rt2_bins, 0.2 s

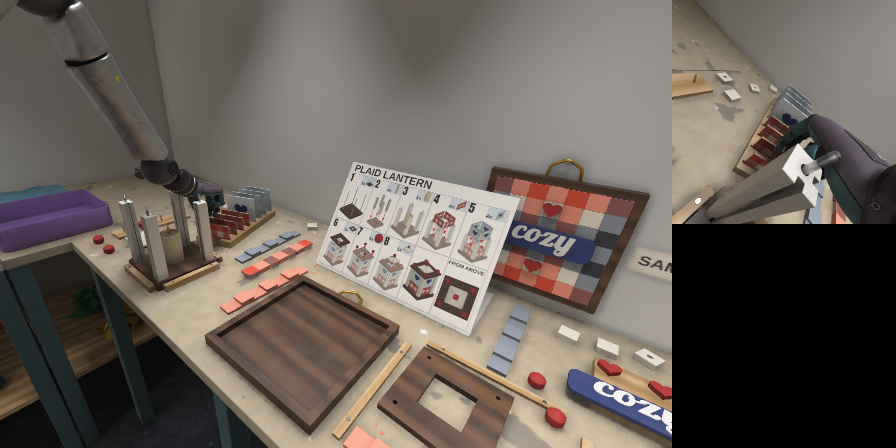R 610 208 90, 19 9 -98, 88 42 21, 12, tips 15 34 124, 23 60 125, 6 60 125, -10 40 66, -22 39 59. Base. Camera 239 -646 466, 67 62 -41, 69 -72 4

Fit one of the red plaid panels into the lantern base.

0 127 128 117 128 128 129 225 128 128 128 128 128 128 128 128 128 128 128 128 128 128 128 128 128 128
